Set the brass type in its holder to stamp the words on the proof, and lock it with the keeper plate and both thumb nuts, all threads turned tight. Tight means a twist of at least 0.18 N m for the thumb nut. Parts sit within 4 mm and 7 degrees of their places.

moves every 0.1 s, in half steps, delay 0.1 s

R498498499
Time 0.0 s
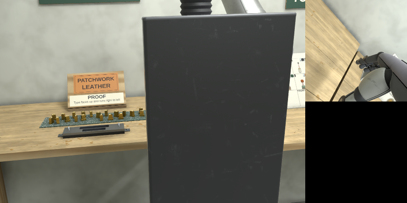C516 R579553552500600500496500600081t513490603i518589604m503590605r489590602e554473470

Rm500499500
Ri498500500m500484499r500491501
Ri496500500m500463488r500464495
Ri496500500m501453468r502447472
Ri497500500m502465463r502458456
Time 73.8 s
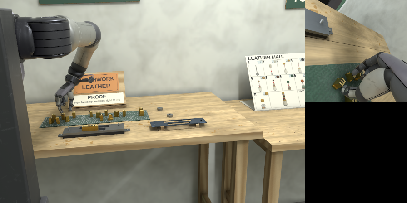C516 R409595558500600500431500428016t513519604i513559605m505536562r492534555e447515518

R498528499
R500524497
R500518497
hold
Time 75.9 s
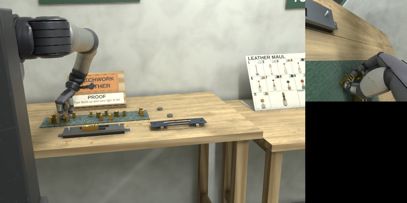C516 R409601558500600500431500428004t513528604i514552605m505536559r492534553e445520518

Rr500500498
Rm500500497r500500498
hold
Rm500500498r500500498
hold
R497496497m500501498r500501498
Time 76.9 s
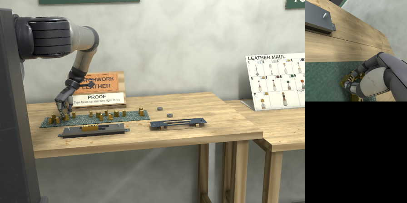C516 R408598558500600500431500428004t513528604i513552605m505538553r492535548e445518518

R510454490502516501500e551458495
R521464481500534500500
R538478466500558500500
R551488454500578500500
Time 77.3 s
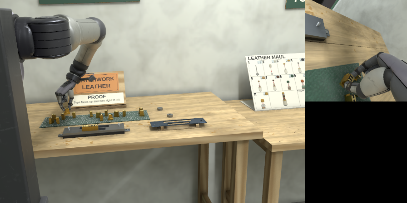C516 R410591557500600500423500436004t513528604i513552605m505538553r492536547e452511517

R561494444500592500500
R564496441500598500500
R562496440499600502500
R559498440499600502500
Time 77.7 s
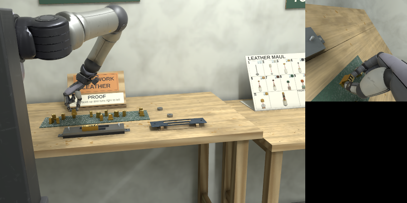C516 R421591549501600501402501480004t513528604i513552605m505538553r492536547e472502509

R559498440499600502500
R559498440499600502500
R561498441500600500500
R562498443500600500500
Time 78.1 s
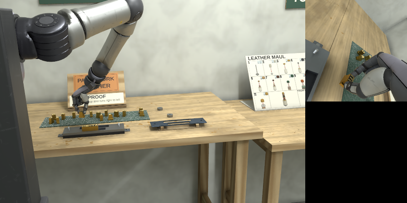C516 R431591540500600500406500535004t513528604i513552605m505538553r492536547e485494497

R564498444500600500500
R567498444500600500500
R567498444501600498500e519474458
R566498445500596497500
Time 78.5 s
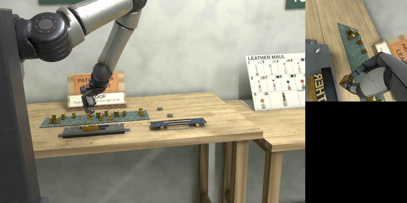C516 R441590531499600500439500579004t513528604i513552605m505538553r492536547e489485489

R556500450500584497500
R544504461500566497500
R527504476500542497500
hold
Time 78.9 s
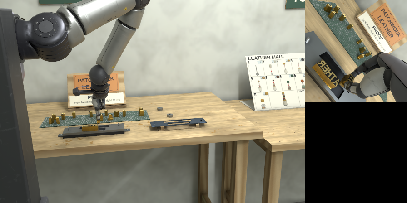C516 R450591523500600500480500598004t513528604i513552605m505538553r492536547e492484484

hold
hold
R498498499500500500500
hold
hold
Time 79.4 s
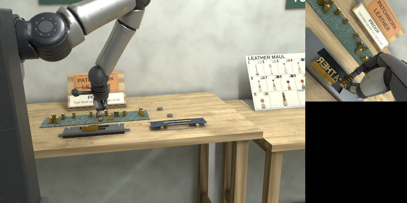C516 R451591522500600500486500599004t513528604i513552605m505538553r492536547e492484483

hold
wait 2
R497500503
hold
hold
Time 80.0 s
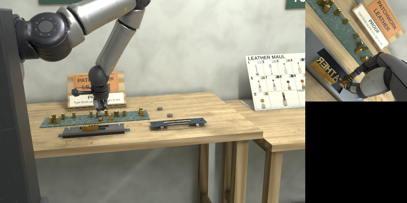C516 R451591523500600500486500599004t513528604i513552605m505538553r492536547e492484483

hold
hold
R499508494509502505500
R499516489516502508500
R500524487519502508500
